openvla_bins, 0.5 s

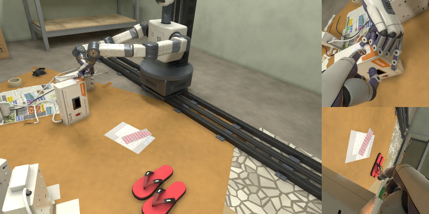R -514 -177 1429, -23 89 -39, 96 28 8, 72, tips 15 -12 123, 15 105 124, 6 44 74, -10 40 66, -22 39 59. L -437 -168 1352, 14 87 47, 90 9 -43, 0, tips 33 -78 95, 27 -143 96, 5 -40 64, -10 -38 59, -22 -38 55. Base. Camera 962, 7 -83 -55

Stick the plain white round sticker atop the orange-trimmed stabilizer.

129 128 129 129 121 125 190 128 128 128 128 128 128 128 128 128 128 128 128 128 128 128 116 130 141 128 128 128 0 128 128 128 128 128 128 128 128 128 128 128 128 128 128 128 128 128 128
